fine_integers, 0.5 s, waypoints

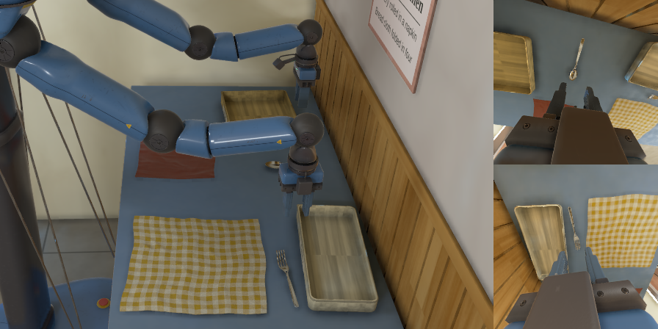R 708 -178 254, 0 0 -100, -96 -28 0, 36. L 693 363 255, 0 0 -100, 25 -97 0, 36. Base. Camera 676 -1381 1201, -6 82 -57, 99 12 6
70849,-17839,25415,-25124,18846,-3,3600,69283,36261,25462,31149,3919,27,3609,0,0,0

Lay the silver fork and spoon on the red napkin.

70798,-17829,25455,-25120,18843,-14,3600,69231,36268,25496,31147,3917,37,3609,1585,-809,92
